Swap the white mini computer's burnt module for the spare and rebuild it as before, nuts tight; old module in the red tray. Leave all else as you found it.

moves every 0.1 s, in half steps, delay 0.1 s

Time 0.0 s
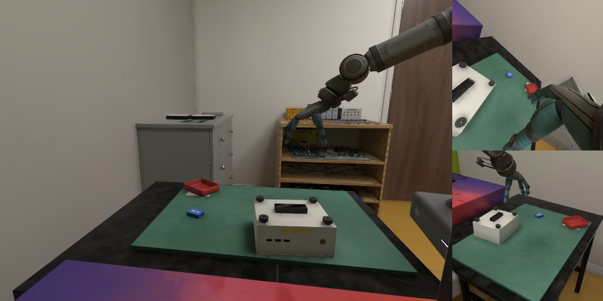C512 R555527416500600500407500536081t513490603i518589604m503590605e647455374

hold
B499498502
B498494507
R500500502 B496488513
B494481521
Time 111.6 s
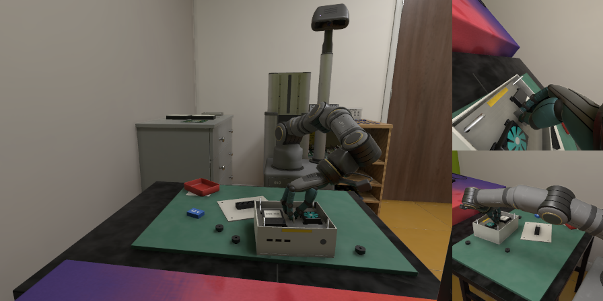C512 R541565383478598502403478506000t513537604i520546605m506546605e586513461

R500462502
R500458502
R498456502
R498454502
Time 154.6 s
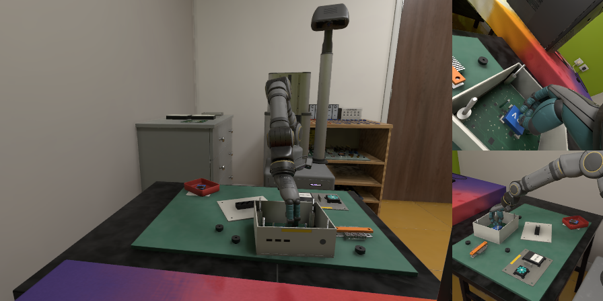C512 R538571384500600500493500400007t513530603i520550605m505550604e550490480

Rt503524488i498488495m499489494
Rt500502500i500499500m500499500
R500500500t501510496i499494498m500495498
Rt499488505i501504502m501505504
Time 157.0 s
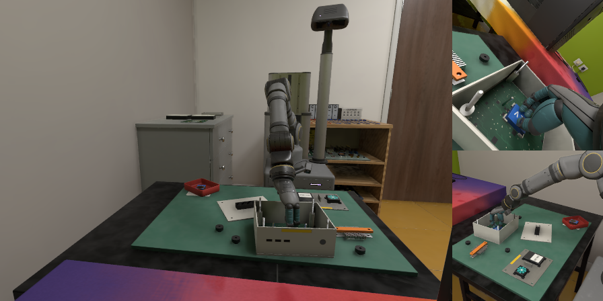C512 R539574384500600498493498400009t512528604i520551605m505550605e549491479

R498526504t501504499i500497499m500498499
R498514502t502512497i499493498m500494498
R498502500t503521492i498489496m499490495
R498488502t503521490i498488495m499490495
R498470502t499490503i501505502m500506502
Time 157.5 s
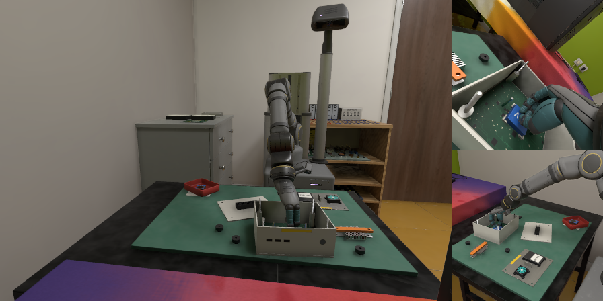C512 R538575384500600499493499400000t513540600i519546603m505544602e549491479

R500458500i501505502
R500456500t499489504
R500464500
R500476500
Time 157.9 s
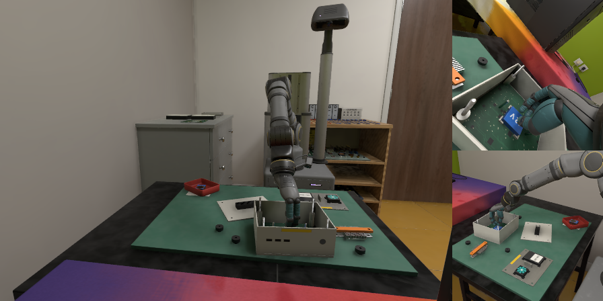C512 R538569384500600500493500400008t512529604i520550605m505550605e550489480

hold
hold
hold
hold
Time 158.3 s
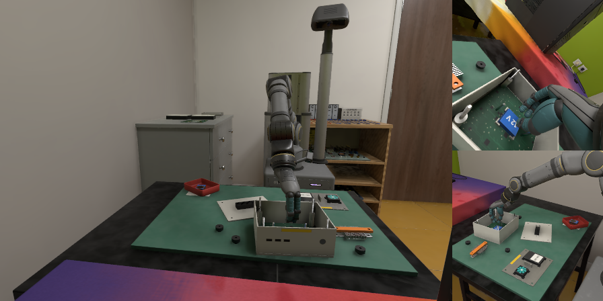C512 R538567384500600500493500400010t512528604i520550605m505550605e550488481

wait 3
R498488500t500494500i500506500m500506500
R500472500t500489500i500511500m500512500
R500444500t500484500i500516500m500516500e503486516
R508424500t500482500i500517500m500517500e507480522
R532422502i500513500m500512500e519476523
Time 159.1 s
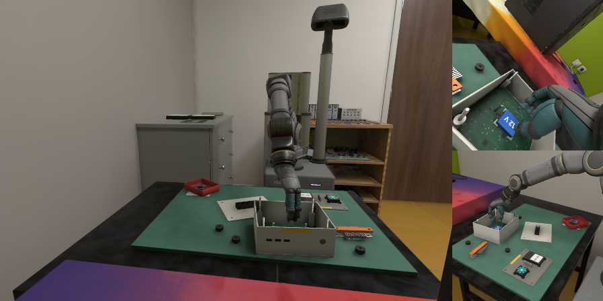C512 R539563384500600500493500400035t512516605i520564606m505564605e551487483

R562434504
R597456506
R619478507
R631498508
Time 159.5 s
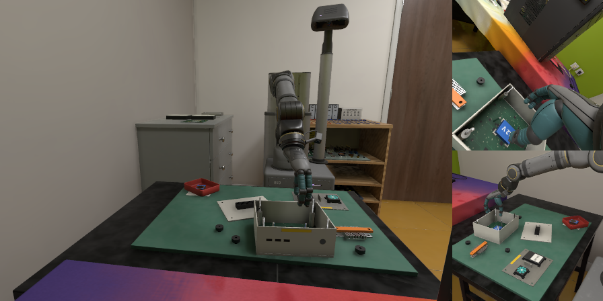C512 R548553384500600500493500400055t512506604i520573605m505573605e557483486

R633514510
R627538508
R617560509
R593584507
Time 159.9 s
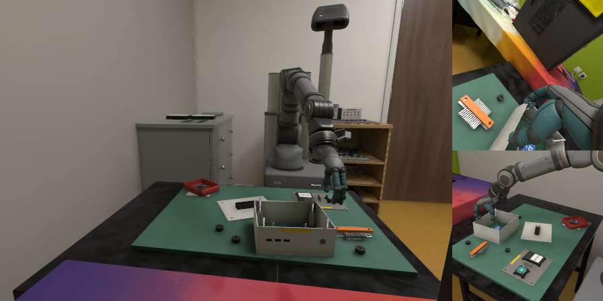C512 R568555386500600500493500400055t512505604i520574605m505573605e566481485

R566596506
R538586504
R518566501
R506540500
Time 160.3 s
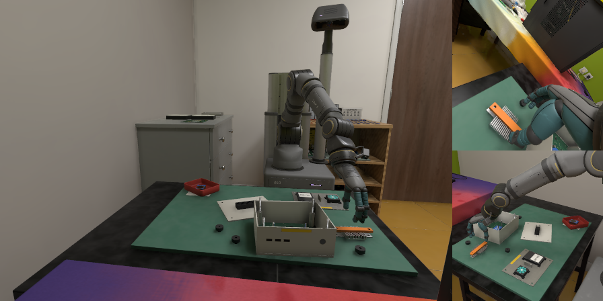C512 R579569387500600500493500400055t512505604i520574605m505573605e571484481

hold
hold
hold
hold
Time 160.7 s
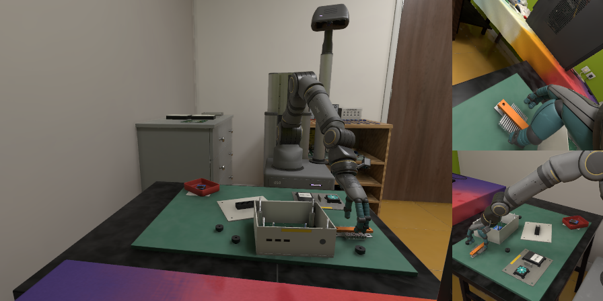C512 R579573387500600500493500400055t512505604i520574605m505573605e572485480

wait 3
R498506500
R498514502500498502500
R500524502
R500532500
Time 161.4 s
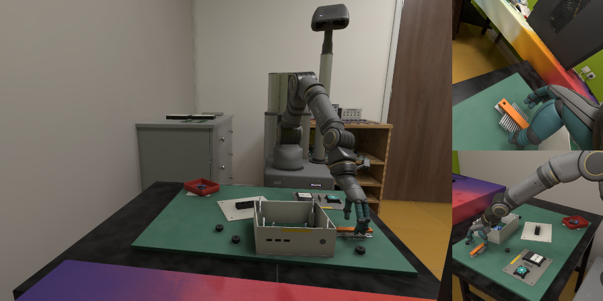C512 R579574387500600500493500400055t512505604i520574605m505573605e572485479

R500532500
R498528500
R498518500
hold
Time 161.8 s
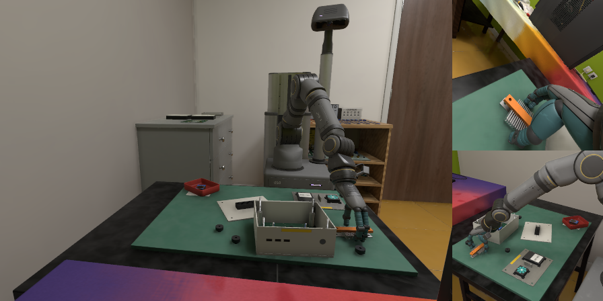C512 R579579387499600500494500400055t512505604i520574605m505573605e573487477

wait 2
R500500500
hold
Rt500503500i500498500m500497500
Rt500506500i500496500m500495500
Ri500496500
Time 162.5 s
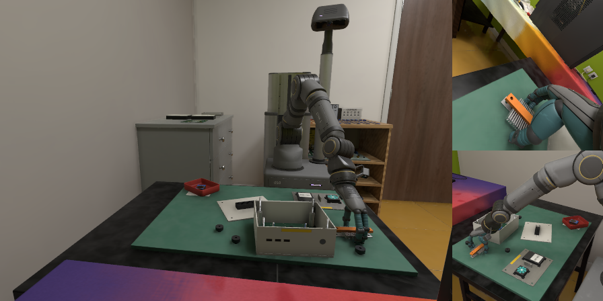C512 R579579387499600500494500400051t512508604i520572605m505571605e573487477

Rt500505500i500495500m500495500
Rt500504500i500495500m500495500
Rt500499500i500495500m500500501
Rt501506500i500498500m500498500
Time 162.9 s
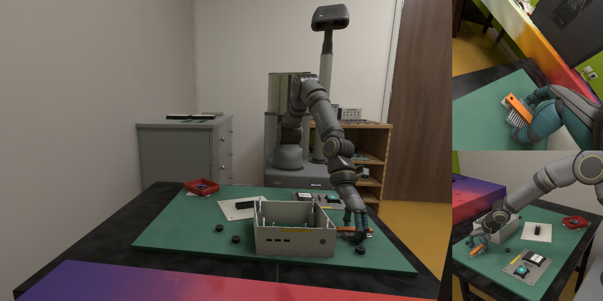C512 R579579387499600500494500400044t512510605i520567606m505567605e573487477

Rt501515498i499496499m500494498
R498498500t502521497i499493499m500491498
R498496500i499492499
R498494500t501520496i499490499m500489498
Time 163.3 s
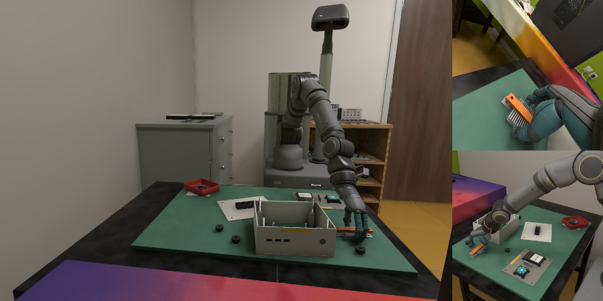C512 R579579387499600500494500400041t513513605i520567605m505567605e573487477

hold
hold
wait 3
R500490500
R500478500
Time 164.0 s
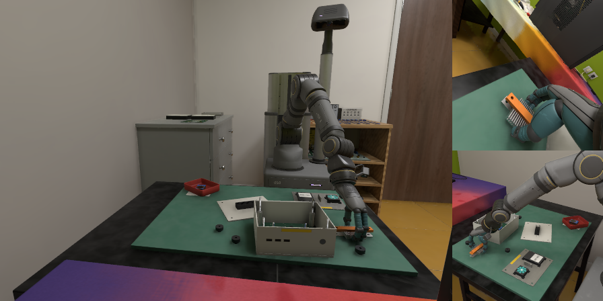C512 R579579387499600500494500400041t513513605i520567605m505567605e573487477

R498456500
R494436500
R488420501
R480412499
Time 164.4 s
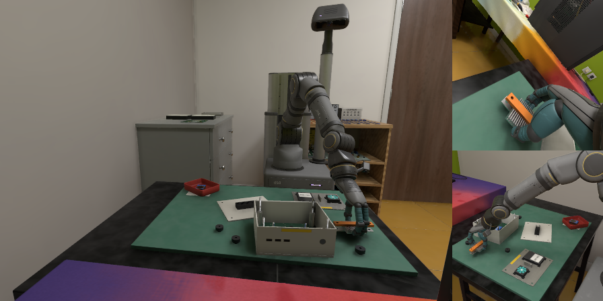C512 R579572387499600500494500400041t513513605i520567605m505567605e571484480

R468412498
R456416499
R444424497
R432434496
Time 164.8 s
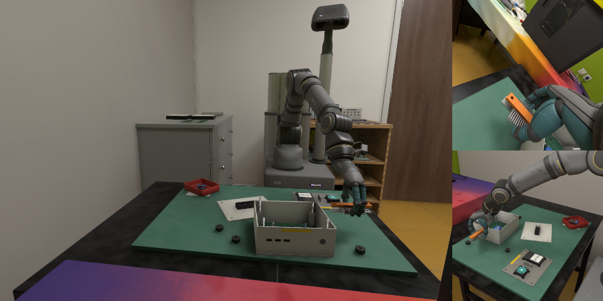C512 R574559386499600500493500400041t513513605i520567605m505567605e567481485

R422448495
R412462495
R408474495t500519496i500490499
R406484496
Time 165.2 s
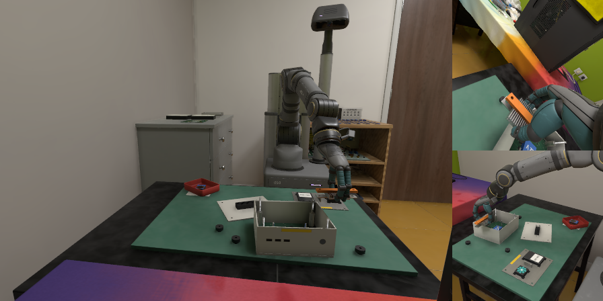C512 R562551386499600500493500400041t513513605i520567605m505567605e562481487

R403490494
R403496494
R407504493
R418514495
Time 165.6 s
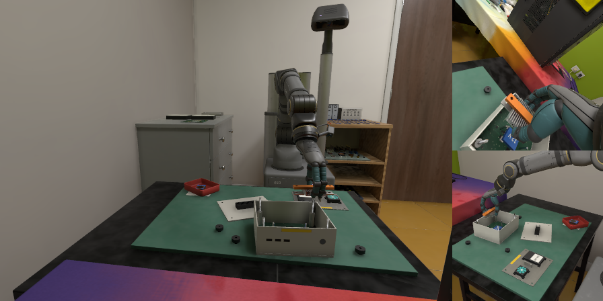C512 R548550385499600500493500400041t512513605i521567605m506567605e556483486

R440534498
R462554498
R482570499
R492576500
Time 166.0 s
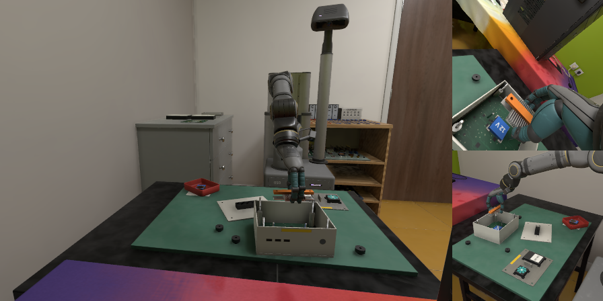C512 R539555384499600500493500400041t512513605i521566605m506567605e552486484

R498568500
R500550500
R500530500
hold
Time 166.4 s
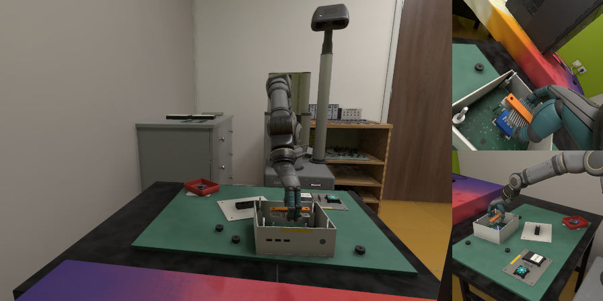C512 R538565384499600500493500400041t512513605i521566605m506567605e550488481

hold
hold
Rt502520496m499489497
hold
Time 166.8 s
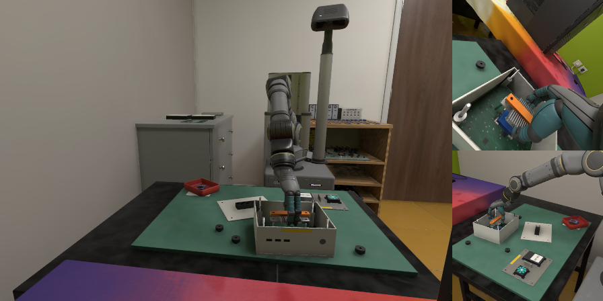C512 R538567384499600500493500400041t512513605i521566605m506567605e550488481

hold
hold
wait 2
R500502500500504500500
R502506500
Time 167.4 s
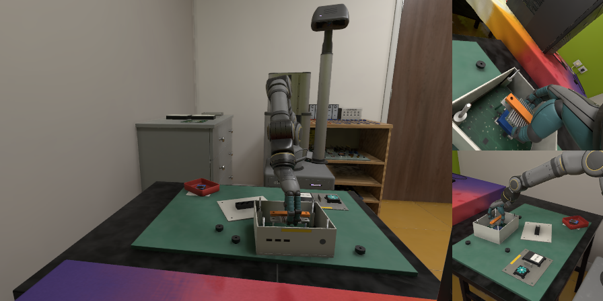C512 R538567384499600500493500400041t512513605i521567605m505566605e550488481

R502510500500504500500
R502514500
R500514500
R500512500
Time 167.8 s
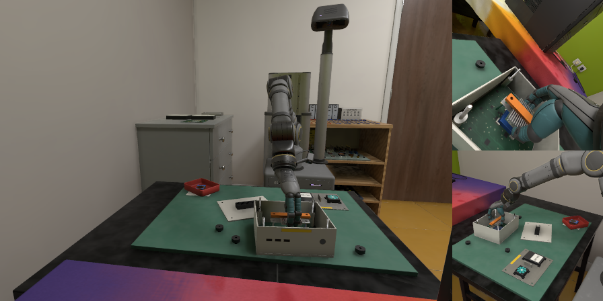C512 R538568384499600500491500400041t512513605i521567605m505566605e551489480

hold
hold
hold
hold
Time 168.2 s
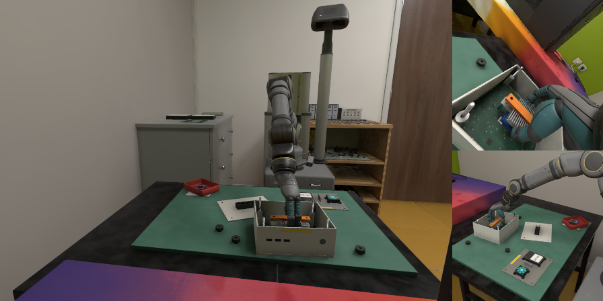C512 R538570384499600500491500400041t512513605i521567605m505566605e551489480

R500508500
R500516500
R500524500
R500524500
R500518502
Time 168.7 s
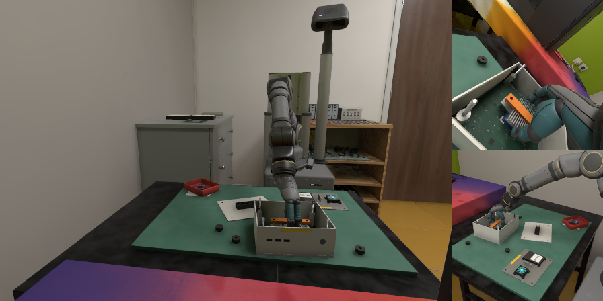C512 R538572384499600500491500400041t512513605i521567605m505566605e551490479

hold
hold
Rt503520496i498490499
hold
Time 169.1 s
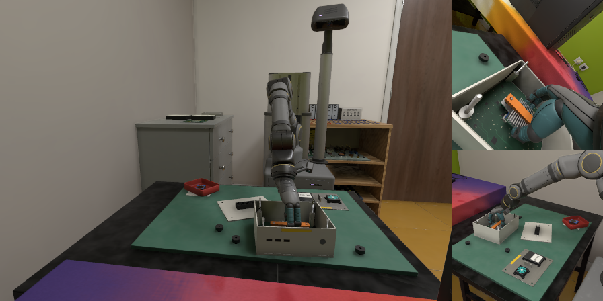C512 R539574384499600500491500400041t512513605i520567606m505566605e550490479

hold
R498500500t501510499i500495500m500494499
R498502500t499500500i501500500m500499500
Rt500499500i501501500m500501500
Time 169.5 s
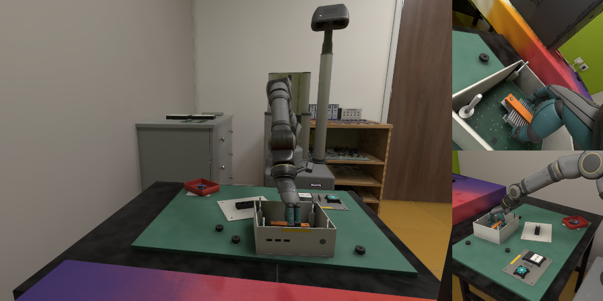C512 R538574384499600500492500400043t512512605i520567606m505567605e550491479

Rt500499500i500502500m500502500
Rt500499500i500502500m500502500
Rt500498500i500503500m500503500
Rt500493500i500505500m500505500
Rt500495500
hold
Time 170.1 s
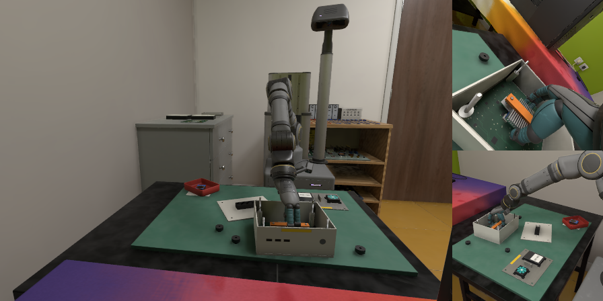C512 R538574384499600500491500400053t512507605i520572606m505572605e550491479

Rt501499500
R500496500
R500484500
R500464500
R500430500
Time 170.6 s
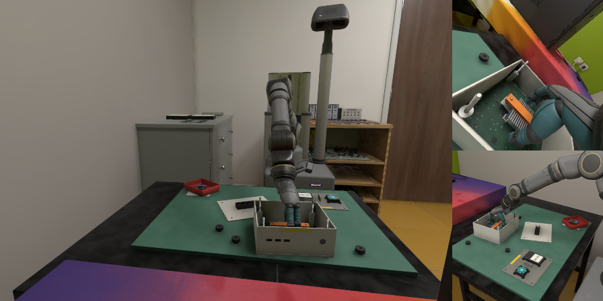C512 R538573384499600500491500400056t513505605i520574606m505574605e551490479

R500398500500502500500
R502376504500508500500
R507372512498516500500e528458540
R520396529496528500500
